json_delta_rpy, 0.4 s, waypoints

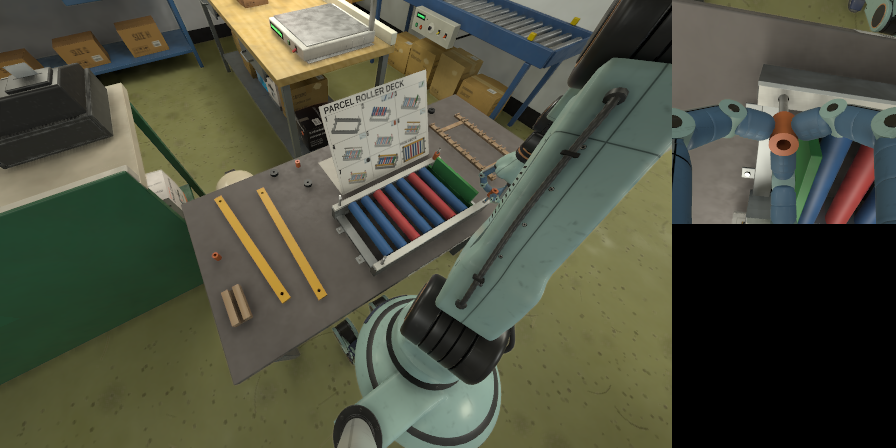R 147 -444 99, 0 0 -100, 36 93 0, 13, tips 0 -16 132, 13 7 131, -12 6 132. Base. Head -31 60. Camera 30 176 645, 43 -26 -87, -51 -86 0

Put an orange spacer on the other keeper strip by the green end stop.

{"arm": {"position": {"x": 0.0, "y": -0.1, "z": -4.1}, "grip": 0.00, "thumb": {"thumb_x": 0.0, "thumb_y": 3.4, "thumb_z": -1.6}, "index": {"index_x": -6.5, "index_y": -3.1, "index_z": -3.9}, "middle": {"middle_x": 6.0, "middle_y": -2.8, "middle_z": -4.0}}, "head": {"pan": 0.1, "tilt": 0.0}}
